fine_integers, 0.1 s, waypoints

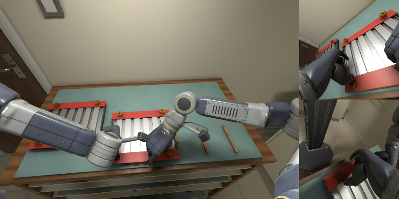R 337 -60 912, 0 0 -100, -57 82 0, 44, tips 11 7 123, 15 89 124, 6 43 75, -10 40 66, -21 39 59. L 395 98 912, 0 1 -100, -98 -18 0, 32, tips 9 -20 122, 15 -89 124, 7 -44 74, -10 -40 66, -21 -39 60. Base. Camera 117 -6 1456, 69 -5 -72, -8 -100 0
33726,-6018,91197,9407,-29942,12,4426,1055,697,12282,1493,8900,12396,600,4346,7464,-971,4037,6582,-2117,3888,5922,39513,9848,91212,-24093,20050,136,3154,924,-1984,12180,1511,-8919,12426,669,-4357,7431,-972,-4043,6622,-2078,-3871,5967,0,0,0

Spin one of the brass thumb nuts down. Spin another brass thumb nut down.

33333,-6995,91307,9416,-29999,-6,4761,1414,359,12334,1497,8905,12394,601,4347,7474,-973,4040,6563,-2096,3890,5924,37861,10090,91179,-24014,20219,97,4831,1382,-235,12282,1509,-8923,12423,670,-4358,7442,-1050,-4047,6585,-2115,-3883,5915,-21,2,2
